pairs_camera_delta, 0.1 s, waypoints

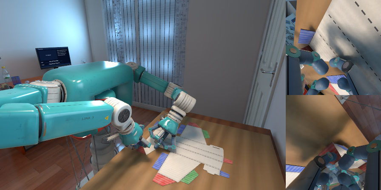R -19 193 568, 27 68 68, 45 -71 54, 7, tips 0 -1 123, 19 0 91, 0 19 91, -19 0 91. L 54 208 594, -54 84 -2, 39 27 88, 5, tips 0 -1 122, 19 0 91, 0 -19 91, -19 0 91. Base. Camera 1220, -3 -94 -34

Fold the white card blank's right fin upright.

R: position x=+17 y=+10 z=+29 rotation rx=-0.9 ry=-0.1 rz=+0.3 grip=-1 thumb thumb_x=+0 thumb_y=+1 thumb_z=+0 index index_x=+0 index_y=+0 index_z=+0 middle middle_x=+0 middle_y=+0 middle_z=+0 ring ring_x=+0 ring_y=+0 ring_z=+0 | L: position x=+1 y=+7 z=+5 rotation rx=+0.9 ry=+0.1 rz=-0.3 grip=+24 thumb thumb_x=+0 thumb_y=+23 thumb_z=+10 index index_x=+0 index_y=+0 index_z=+0 middle middle_x=+0 middle_y=+0 middle_z=+0 ring ring_x=+0 ring_y=+0 ring_z=+0 | base forward=+0 left=+0 turn_left=+0.0
